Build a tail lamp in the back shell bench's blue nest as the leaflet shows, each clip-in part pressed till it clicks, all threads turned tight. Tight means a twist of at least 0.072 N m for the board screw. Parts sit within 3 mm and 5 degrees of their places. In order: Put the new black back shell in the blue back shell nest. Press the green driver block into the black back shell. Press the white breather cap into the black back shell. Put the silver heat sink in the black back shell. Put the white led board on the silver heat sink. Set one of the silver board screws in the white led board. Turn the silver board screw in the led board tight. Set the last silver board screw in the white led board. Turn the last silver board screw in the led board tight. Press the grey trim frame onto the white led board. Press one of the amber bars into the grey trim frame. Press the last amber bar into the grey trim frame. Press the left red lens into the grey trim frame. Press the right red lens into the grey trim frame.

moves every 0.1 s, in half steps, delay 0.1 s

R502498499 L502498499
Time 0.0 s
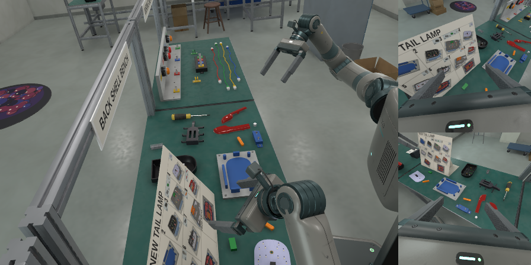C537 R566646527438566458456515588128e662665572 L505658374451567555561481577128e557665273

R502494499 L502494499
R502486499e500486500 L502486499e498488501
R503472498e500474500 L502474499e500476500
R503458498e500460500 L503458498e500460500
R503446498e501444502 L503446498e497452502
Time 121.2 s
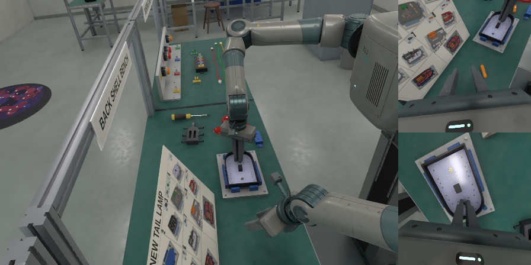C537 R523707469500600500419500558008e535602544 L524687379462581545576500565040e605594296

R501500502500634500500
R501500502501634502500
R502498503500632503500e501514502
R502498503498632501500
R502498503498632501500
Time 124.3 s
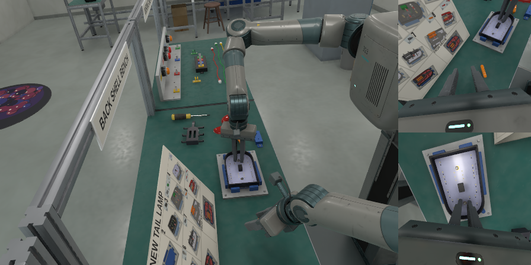C537 R523707469499600500403499522016e535601544 L524687379462581545576500565040e605594296

R503498500500366500500
R501498502500366500500
R502498503500366500500e498490490
R502498503502364499500
R501498502500364500500
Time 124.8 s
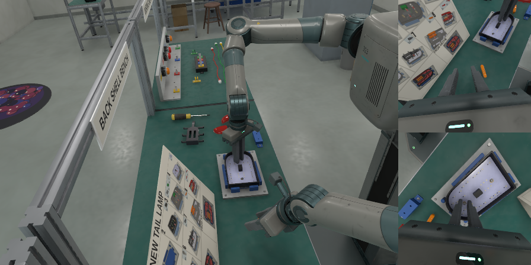C537 R523707469499600500432500427016e535599542 L524687379462581545576500565040e605594296

R501500502500366500500
R501498502500366500500e499492491
R502498503502366499500
R502498503502366499500
R503496500500366500500e499490491
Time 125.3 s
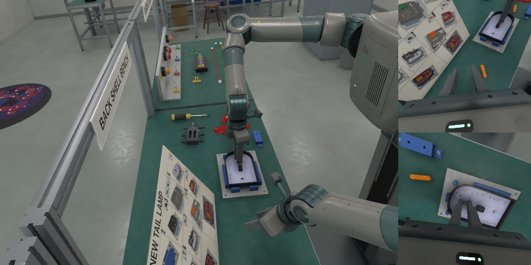C537 R523707469500600500529500404016e535597541 L524687379462581545576500565040e605595296

R501498502500366500500
R501498502500372500500
R502500503500412500500
R504500502500456500500
hold
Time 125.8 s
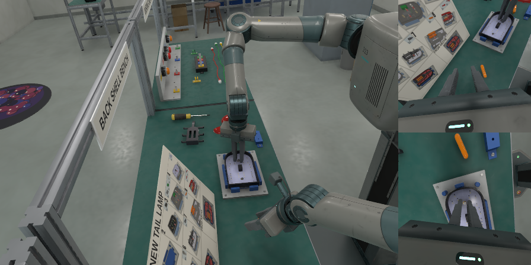C537 R523707469500600500595500469016e535595540 L524687379462581545576500565040e605595296

hold
R501498502
R501498502500508500484
R501498502500546500500
R501498502500590500500e499506498
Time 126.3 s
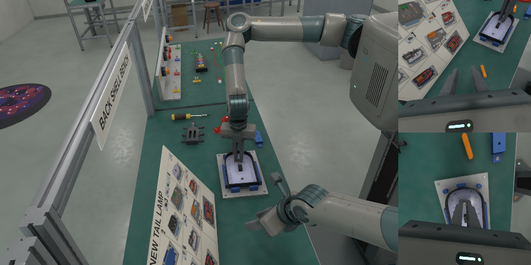C537 R523707469500600500596500474008e534595540 L524687379462581545576500565040e605595296

R501498502500620500500
R502498503498632501500
R502498503498634501500e500508500
R501498502498634501500
R501498502500634500500
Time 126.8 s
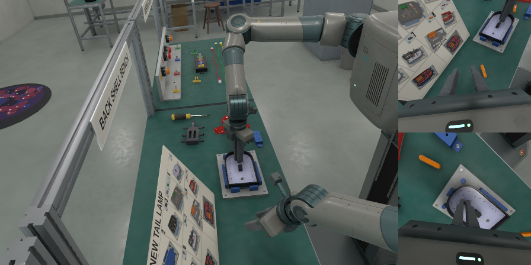C537 R523707469500600500544500410008e535596541 L524687379462581545576500565040e605594296

R503498500500634500500
R501498502500636500500e501508504
R502498503498636501500
R501498502498634501500
R503498500498634501500
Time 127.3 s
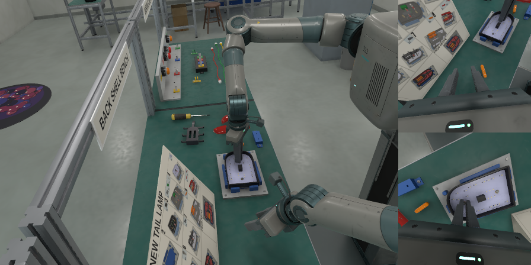C537 R523707469500600500444500417008e535598542 L524687379462581545576500565040e605594296

R503498500498634501500e500512503
R501498502500634500500
R501498502500634500500
R501498502500634500500
R504498502500634503500e502514506
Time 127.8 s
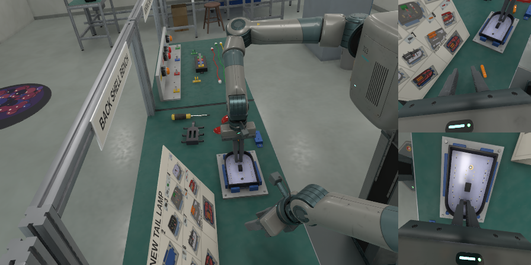C537 R523707469500600500400500507008e535601543 L524687379462581545576500565040e605594296

R504498502500634503500
R501498502501634502500e500508500
R501498502500634500500
R501498502500634500500
R502498503498636501500
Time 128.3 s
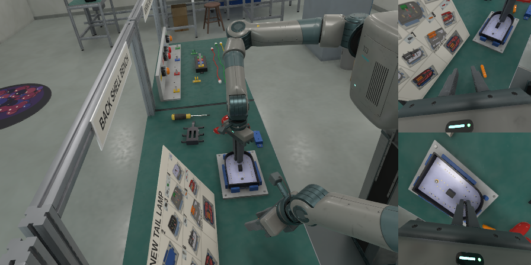C537 R523707469500600500455500589008e536604545 L524687379462581545576500565040e605594296

R502498503500636503500e501514502
R502498503501634502500
R503498500500634500500
R503498500500634500500
R501498502498634501500e503520505
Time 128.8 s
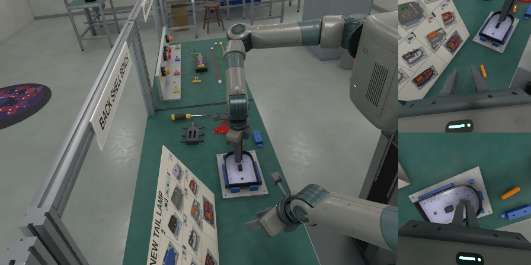C537 R523707469500600501555500583008e536607546 L524687379462581545576500565040e605595296

R501496502500626500500
R501498502500588500500
R503498500500544500500
hold
hold
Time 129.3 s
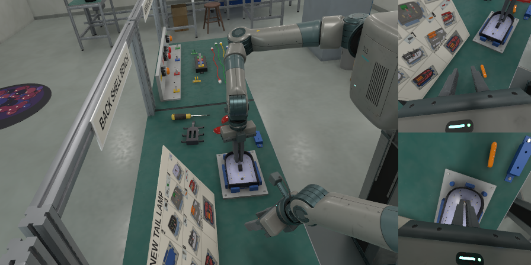C537 R523707469500600500598500519008e537611547 L524687379462581545576500565040e605594296

hold
R502498503500454500510e498490497
R502498503500408500508
R501496502500376500500
R501498502500368500500e496482491
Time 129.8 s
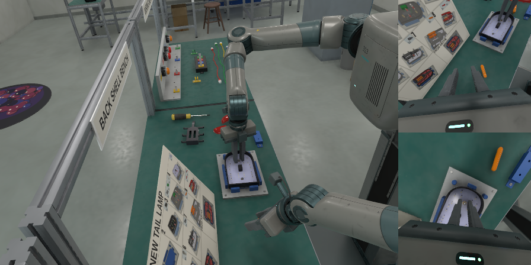C537 R523707469500600501591500541018e537610547 L524687379462581545576500565040e605594296

R501498502500366500500
R501498502500366500500
R504498502500366500500e497484492
R504498502500366500500
R502498503500366500500
